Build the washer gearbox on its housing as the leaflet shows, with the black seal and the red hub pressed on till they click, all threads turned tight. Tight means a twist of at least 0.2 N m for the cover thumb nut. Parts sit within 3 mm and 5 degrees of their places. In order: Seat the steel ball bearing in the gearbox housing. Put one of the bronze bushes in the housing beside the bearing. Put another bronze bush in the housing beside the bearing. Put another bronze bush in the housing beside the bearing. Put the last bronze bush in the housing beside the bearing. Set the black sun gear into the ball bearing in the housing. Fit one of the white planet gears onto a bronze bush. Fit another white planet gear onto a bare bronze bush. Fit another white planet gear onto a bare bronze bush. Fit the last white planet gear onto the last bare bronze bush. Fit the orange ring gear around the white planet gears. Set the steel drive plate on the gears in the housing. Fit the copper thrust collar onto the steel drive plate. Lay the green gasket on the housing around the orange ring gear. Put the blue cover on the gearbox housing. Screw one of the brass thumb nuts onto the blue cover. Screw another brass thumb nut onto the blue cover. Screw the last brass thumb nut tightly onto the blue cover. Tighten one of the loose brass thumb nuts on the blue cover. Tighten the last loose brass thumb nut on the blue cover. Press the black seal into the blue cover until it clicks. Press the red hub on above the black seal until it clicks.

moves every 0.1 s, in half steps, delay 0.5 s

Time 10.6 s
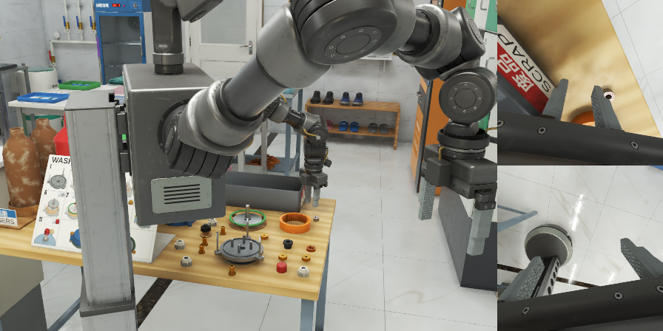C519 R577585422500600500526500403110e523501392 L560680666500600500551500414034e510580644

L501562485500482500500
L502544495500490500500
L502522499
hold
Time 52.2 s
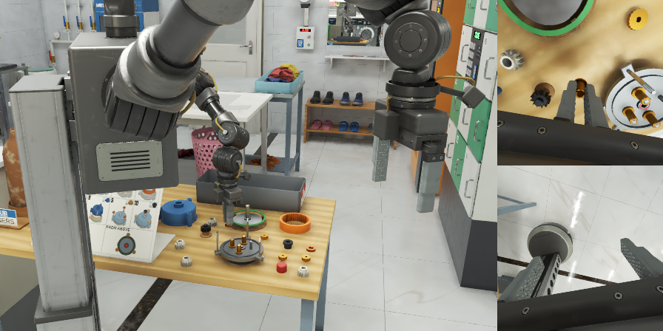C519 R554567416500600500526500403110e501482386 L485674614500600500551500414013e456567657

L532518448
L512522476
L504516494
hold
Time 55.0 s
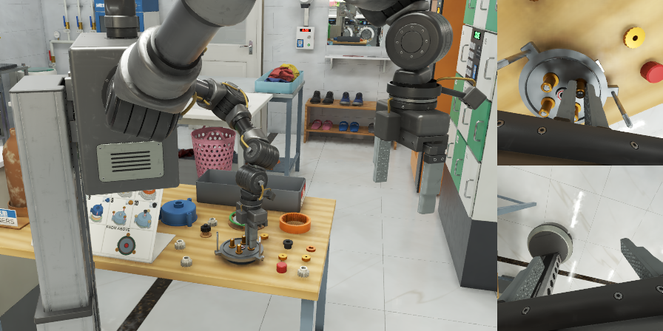C519 R555567416500600500526500403110e501482386 L503680585500600500551500414013e484578634

hold
hold
L498478501
L495456504
L480436520e492454531
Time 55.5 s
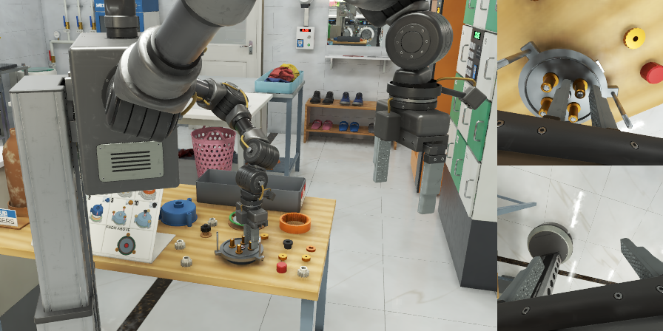C519 R555567416500600500526500403110e501482386 L503680585500600500552500415028e484578634

L459434539
L437456560
L422484572
L414506579
L414512579
L416516578
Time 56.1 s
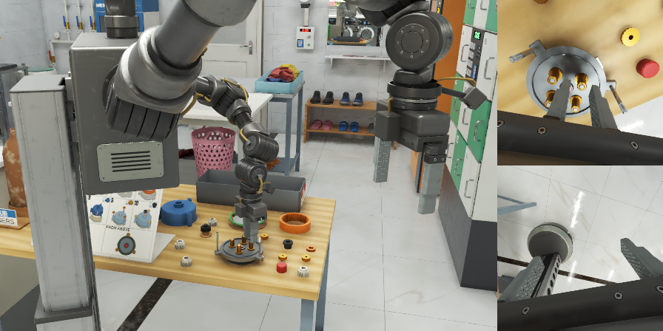C519 R555567416500600500526500403110e501482386 L502673586500600500552500415028e484574637

L416516578e390482550
L419516575
L425516569
L441516554
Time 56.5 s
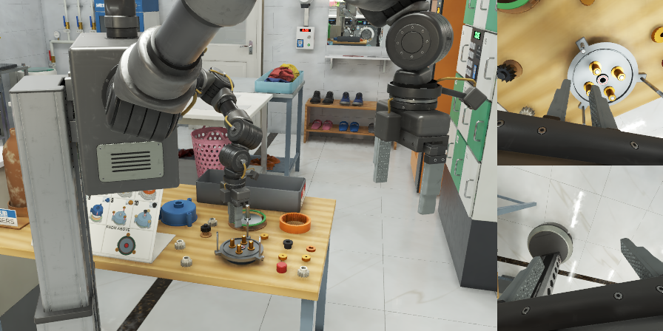C519 R555567416500600500526500403110e501482386 L488668599500600500552500415028e470568650

L460514536
L481508518
hold
hold
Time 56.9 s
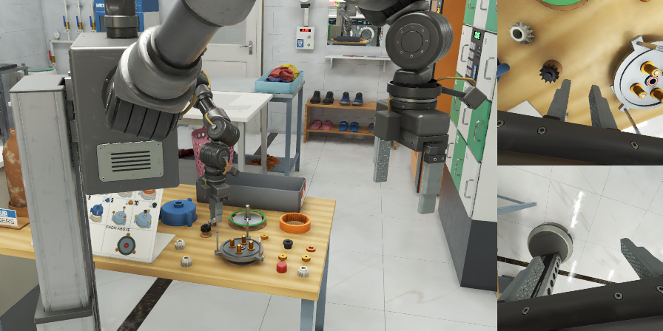C519 R555567416500600500526500403110e501482386 L473671614500600500552500415028e449565660

hold
hold
L504520500500502500500
L507540502
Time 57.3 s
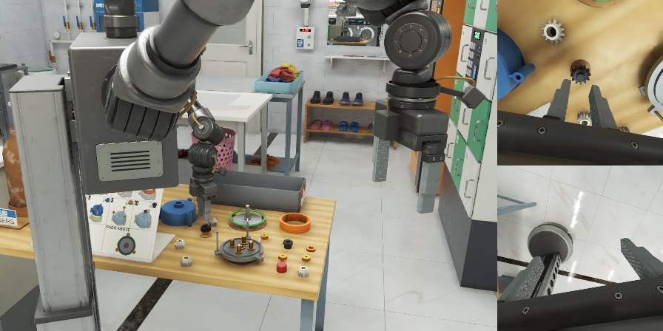C519 R554567416500600500526500403110e501482386 L464674622500600500552500415028e437564663

L506546500500502500500
L503536501
hold
L500506500
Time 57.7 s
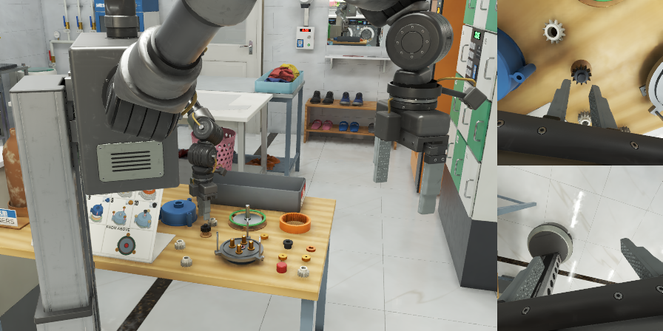C519 R555567416500600500526500403110e501482386 L464673622500600500552500415028e437564663

L500500500
hold
hold
L500500500500500500472
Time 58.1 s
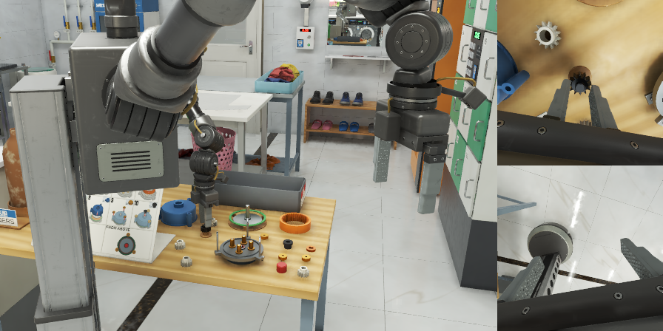C519 R555567416500600500526500403110e501482386 L465681622500600500551500414028e440568661

hold
hold
hold
hold
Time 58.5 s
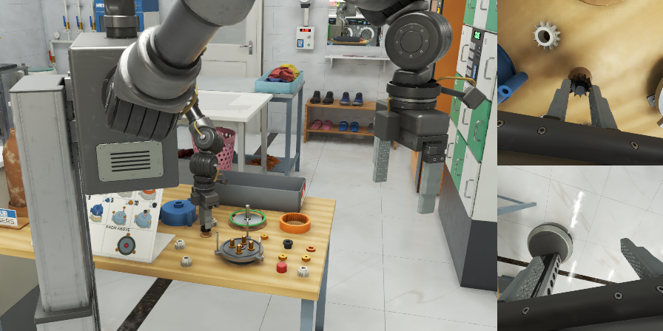C519 R555567416500600500526500403110e501482386 L465682622500600500551500414028e440568661

hold
L500488500
L500468500
L511446489
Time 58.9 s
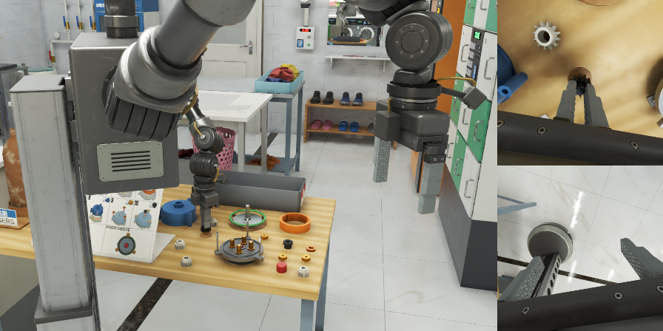C519 R555567416500600500526500403110e501482386 L465682622500600500551500414013e440568661

L527428469e529472502
L542422448e560474495
L555428437
L563438429
L566446426
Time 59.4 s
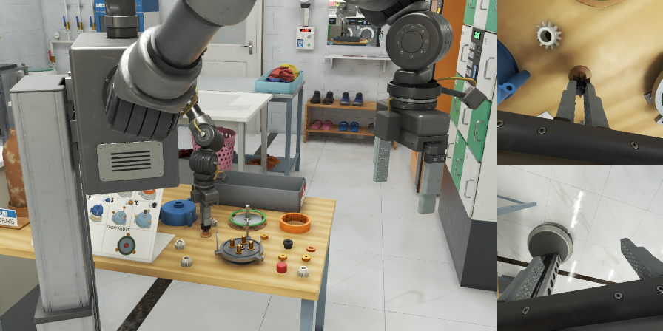C519 R555567416500600500526500403110e501482386 L465678622500600500551500414013e439567662

L567452423
L569460421
L569480421
L566512424e598514431
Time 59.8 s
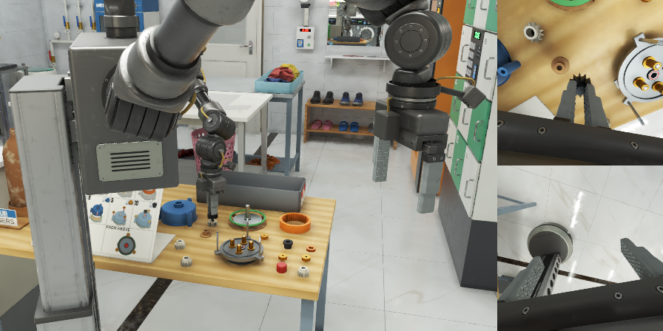C519 R555567416500600500526500403110e501482386 L473664613501600500551500414013e447562661

L554546439
L535576461
L516580481
L502564495
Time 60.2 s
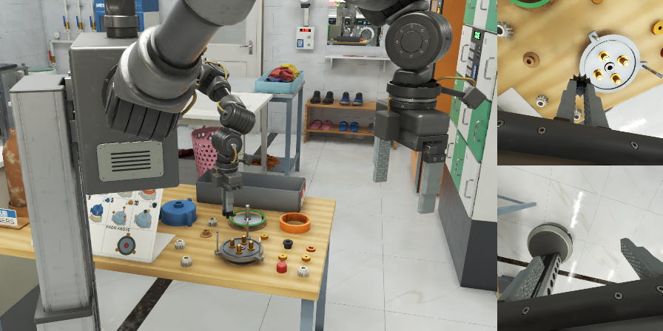C519 R555567416500600500526500403110e501482386 L486656598500600500551500414013e469561653

L498538501
L498518501
hold
hold
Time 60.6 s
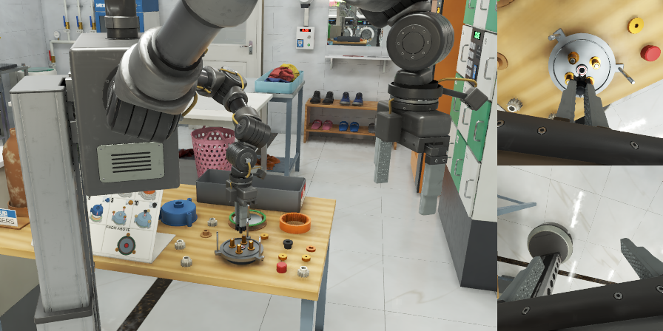C519 R555567416500600500526500403110e501482386 L495665587499600500551500414013e483567641

hold
hold
L501502502
L500506500
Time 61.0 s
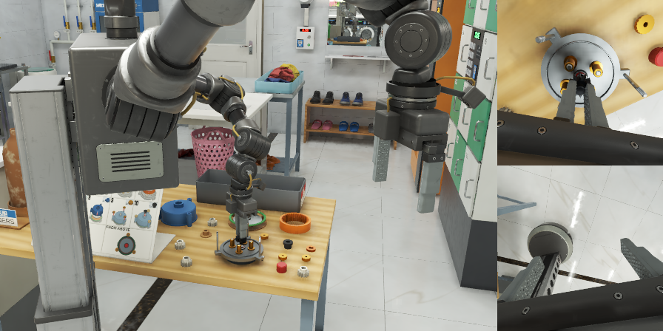C519 R555567416500600500526500403110e501482386 L495672587500600500551500414013e482573639

L500510500
L500512500
L500512500
L500514500
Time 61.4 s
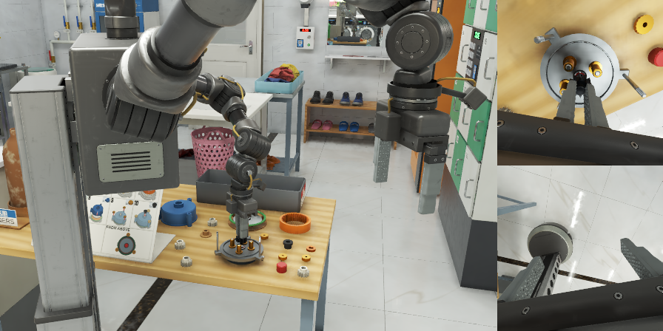C519 R555567416500600500526500403110e501482386 L495672587500600500551500414013e482573639

L500512500
L500512500
L500510500
hold
